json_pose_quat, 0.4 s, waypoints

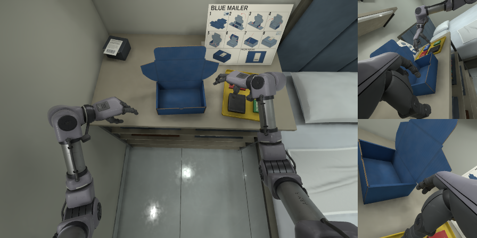R 584 -292 918, 7 17 -98, 80 58 16, 96, tips 15 -12 123, 26 105 124, 5 106 125, -11 40 66, -27 37 59. L 491 166 974, 11 -32 -94, -32 89 -34, 40, tips 15 -9 124, 24 -84 126, 5 -43 74, -11 -40 66, -27 -38 59. Base. Head -9 69. Camera 215 -8 1576, 36 -5 -93, -15 -99 0
{"right": {"position": [0.584, -0.292, 0.918], "rotation": [0.005, -0.450, -0.888, -0.093], "gripper": 0.096, "thumb": [0.015, -0.012, 0.123], "index": [0.026, 0.105, 0.124], "middle": [0.005, 0.106, 0.125], "ring": [-0.011, 0.040, 0.066], "little": [-0.027, 0.037, 0.059]}, "left": {"position": [0.491, 0.166, 0.974], "rotation": [0.028, -0.168, 0.971, -0.169], "gripper": 0.040, "thumb": [0.015, -0.009, 0.124], "index": [0.024, -0.084, 0.126], "middle": [0.005, -0.043, 0.074], "ring": [-0.011, -0.040, 0.066], "little": [-0.027, -0.038, 0.059]}, "base": [0.000, 0.000, 0.000], "head": [-0.150, 1.200]}

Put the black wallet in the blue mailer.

{"right": {"position": [0.560, -0.358, 0.888], "rotation": [0.002, -0.239, -0.971, -0.023], "thumb": [0.015, -0.012, 0.122], "index": [0.026, 0.106, 0.125]}, "left": {"gripper": 0.041, "thumb": [0.015, -0.008, 0.124], "ring": [-0.012, -0.040, 0.066]}, "head": [-0.149, 1.200]}
